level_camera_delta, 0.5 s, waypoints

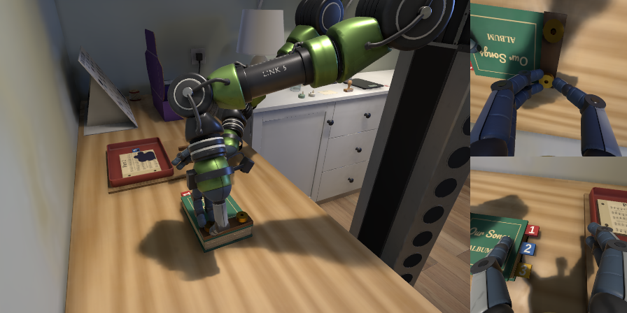R -101 371 586, -68 56 -47, -61 -9 78, 120, tips 0 -69 146, 12 68 147, -12 68 147. L -40 364 403, -3 100 7, 47 7 -88, 13, tips 0 14 143, 12 -16 146, -12 -15 146. Base. Camera 423, 1 47 88, 100 -2 0

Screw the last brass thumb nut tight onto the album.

R502510502506501502485t500505501i500500500m500500500 L500500500500500500537t500524502i500475500m500477501 B501500500
